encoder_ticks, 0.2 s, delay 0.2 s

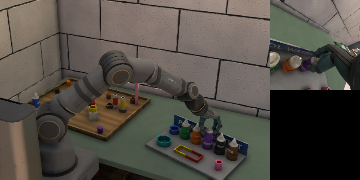R joints 62 43 23 84 -48 23 42, 471 -411 941, 1 -1 -100, 62 -78 2, 25, tips 13 21 104, 20 57 105, 5 59 105. Torso joints 577. Base. Camera -744 -634 1692, 82 36 -44, 41 -91 2
2748,2537,2315,3001,1502,2315,2521,25,13,21,104,20,57,105,5,59,105,577,0,0,2048

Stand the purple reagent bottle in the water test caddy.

2729,2552,2287,3006,1487,2289,2545,10,13,31,102,19,53,104,5,54,103,577,0,0,2048
